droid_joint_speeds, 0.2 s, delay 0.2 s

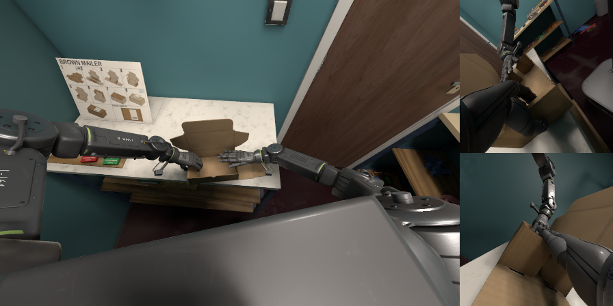R joints 22 40 -57 77 137 -46 -102, 413 -84 17, -1 60 -80, 24 78 58, 26, tips 47 87 63, 23 121 81, 3 129 85, -15 119 85, -33 103 72. L joints 87 29 -140 90 -19 20 79, 427 98 34, -1 -1 -100, 11 99 -1, 31, tips 13 -21 104, 17 -63 105, 4 -66 105, -10 -63 102, -24 -64 92. Torso joints 815. Base. Camera 116 -12 669, 50 -10 -86, -19 -98 0

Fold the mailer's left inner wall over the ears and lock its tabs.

[0.01, 0.02, -0.01, 0.01, 0.01, -0.01, 0.07, 0.67, 0.000, 0.000, 0.000, 0.000, 0.000, 0.000, 0.000, 0.000, 0.000, 0.000, 0.007, -0.007, -0.001, 0.000, -0.005, -0.03, 0.00, 0.00, -0.05, -0.03, 0.06, -0.06, 0.90, 0.001, -0.016, -0.003, 0.000, 0.016, -0.002, 0.000, 0.012, 0.000, 0.000, 0.000, 0.000, 0.000, 0.005, 0.000, 0.000, 0.000, 0.000, 0.00]
